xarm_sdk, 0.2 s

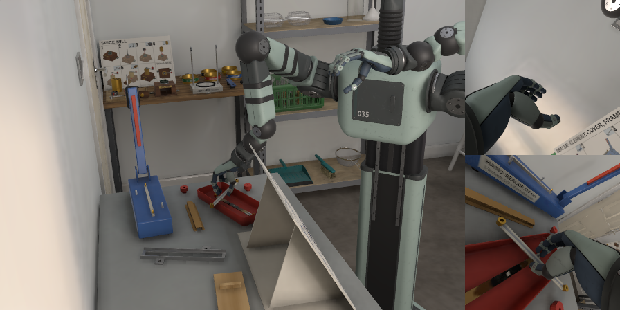R 338 -397 37, 1 -2 -100, 13 -99 2, 19, tips 13 24 104, 20 56 105, 5 56 104, -8 34 55. L 434 3 452, 59 -50 -64, -49 40 -77, 49, tips 12 -8 104, 17 -70 105, 4 -70 105, -11 -71 102. Base. Camera 1567 433 755, -78 -50 -37, -53 85 -4
right.set_servo_cartesian([337.7, -397.1, 37.1, 178.6, -0.5, 7.4])
right.set_gripper_position(205)
right.move_thumb(12.8, 24.0, 103.6)
right.move_index(19.8, 56.1, 105.0)
right.move_middle(5.0, 56.0, 104.5)
right.move_ring(-8.1, 33.5, 55.0)
left.set_servo_cartesian([433.6, 3.2, 452.4, -129.6, -0.3, -129.8])
left.set_gripper_position(518)
left.move_thumb(12.4, -8.5, 104.1)
left.move_index(17.3, -70.1, 105.3)
left.move_middle(3.8, -70.3, 105.4)
left.move_ring(-10.7, -71.1, 102.1)
base.move(0.0, 0.0, 0.0)

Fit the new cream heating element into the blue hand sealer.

right.set_servo_cartesian([337.6, -396.8, 37.1, 178.6, -0.5, 7.4])
right.set_gripper_position(207)
right.move_thumb(12.7, 23.7, 105.0)
right.move_index(19.9, 54.9, 105.1)
right.move_middle(5.2, 55.0, 105.0)
right.move_ring(-8.1, 33.5, 56.0)
left.set_servo_cartesian([433.8, 3.5, 452.3, -129.6, -0.2, -129.8])
left.set_gripper_position(522)
left.move_thumb(12.5, -8.3, 104.1)
left.move_index(17.3, -70.3, 105.3)
left.move_middle(3.8, -70.5, 105.4)
left.move_ring(-10.7, -71.3, 102.1)
base.move(0.1, 0.2, 0.0)
